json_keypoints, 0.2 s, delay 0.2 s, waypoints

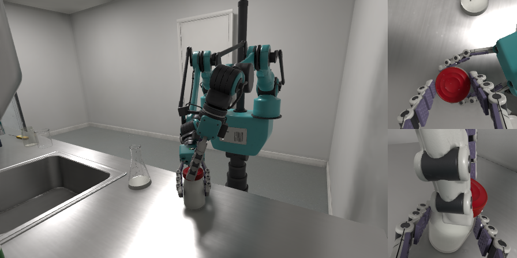R 817 147 53, 75 48 -44, 54 -84 0, 63. L 812 146 120, 14 -32 -94, -91 -41 0, 58. Camera 1255 424 387, -82 -50 -28, -51 86 -4
{"right": {"points": [726.3, 89.2, 105.8, 794.5, 182.1, 52.8, 839.2, 112.6, 52.8]}, "left": {"points": [794.9, 184.2, 232.9, 776.3, 130.0, 120.5, 847.7, 162.3, 120.4]}}

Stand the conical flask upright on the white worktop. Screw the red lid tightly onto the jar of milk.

{"right": {"points": [727.6, 87.4, 104.9, 782.1, 199.0, 52.5, 851.2, 97.5, 52.2]}, "left": {"points": [796.5, 184.7, 232.5, 763.3, 126.2, 120.1, 860.7, 166.7, 119.6]}}
